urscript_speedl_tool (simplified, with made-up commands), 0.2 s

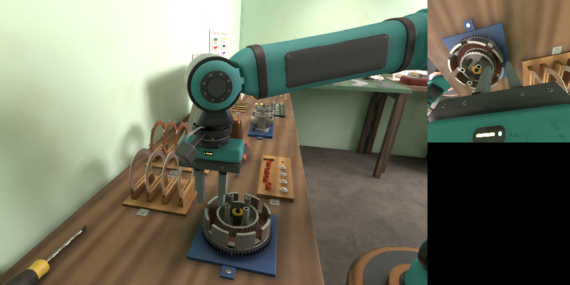R -2 293 411, 0 100 0, -97 0 23, 30. Camera 371, 0 39 92, 100 -1 0

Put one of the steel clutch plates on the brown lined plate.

speedl(in_tool([-0.016, 0.007, -0.107, -0.28, 0.16, -0.04]), a=5)
rq_move(185)
